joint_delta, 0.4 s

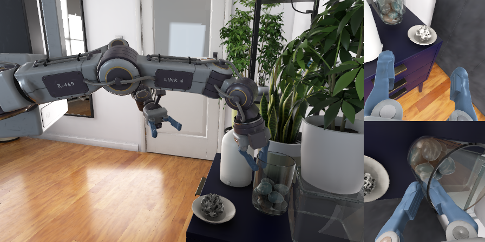R joints 107 13 19 32 37 -51 54, 598 -336 778, 29 -5 -95, 95 -13 30, 3. L joints 117 8 36 104 -27 12 -73, 416 -101 804, 31 -88 -36, -95 -29 -11, 72. Torso joints 274. Base. Camera 301 -777 1023, 23 94 -27, 97 -23 1

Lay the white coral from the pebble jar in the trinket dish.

R475508517501486528505515 L499500500498500499500500
